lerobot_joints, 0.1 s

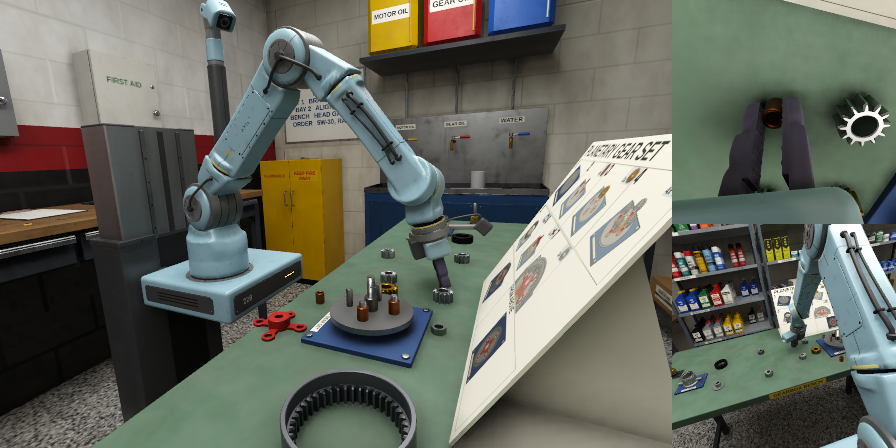R joints 8 39 9 104 -3 25 147, 620 6 20, 27 11 -96, 38 -92 0, 14. Torso joints 495. Camera 698 -627 256, -42 88 -20, 90 42 -3
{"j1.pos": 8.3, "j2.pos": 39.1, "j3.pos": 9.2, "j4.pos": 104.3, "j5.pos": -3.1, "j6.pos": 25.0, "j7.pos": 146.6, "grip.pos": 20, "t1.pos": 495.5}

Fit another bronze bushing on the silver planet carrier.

{"j1.pos": 8.3, "j2.pos": 38.1, "j3.pos": 9.1, "j4.pos": 104.2, "j5.pos": -3.3, "j6.pos": 26.4, "j7.pos": 146.1, "grip.pos": 1, "t1.pos": 495.5}
